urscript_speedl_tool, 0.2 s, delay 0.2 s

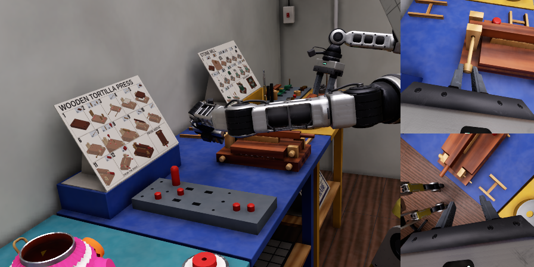R 422 410 1542, -31 94 -14, -41 0 91, 56. L 17 530 1454, 25 71 66, 88 13 -47, 19. Base. Camera 643, -3 33 95, 100 9 0

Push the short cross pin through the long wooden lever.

speedl(in_tool([0.000, 0.000, 0.000, 0.00, 0.00, 0.00]), a=5) # right
rq_move(125) # right
speedl(in_tool([0.018, -0.001, 0.019, 0.00, 0.00, 0.00]), a=5) # left
rq_move(255) # left
set_base([0.000, 0.000, 0.00])
